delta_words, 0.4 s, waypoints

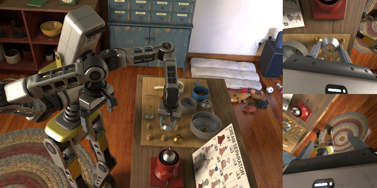R -119 706 675, 0 100 0, -57 0 -82, 110. L 177 1065 983, 0 100 0, -97 0 25, 56. Base. Camera 2036, 3 66 75, 100 -4 0

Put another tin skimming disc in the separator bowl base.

R right 0 L up 45 near 143 tipaway 0 close 2 B500500500
